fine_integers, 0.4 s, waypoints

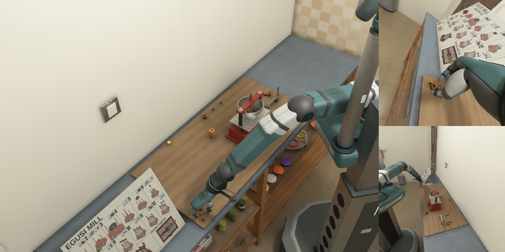R -84 718 51, 0 0 -100, -17 98 0, 16, tips 15 25 125, 15 68 126, 6 44 74. Base. Camera -890 777 1378, 70 -4 -71, -14 -99 -8
-8396,71774,5115,2751,-31280,4,1563,1546,2525,12473,1534,6822,12570,637,4353,7433,0,0,0

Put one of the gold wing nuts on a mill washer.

-8375,71888,2546,2761,-31258,-52,1572,1556,2526,12477,1513,6856,12573,550,4350,7445,0,0,-1
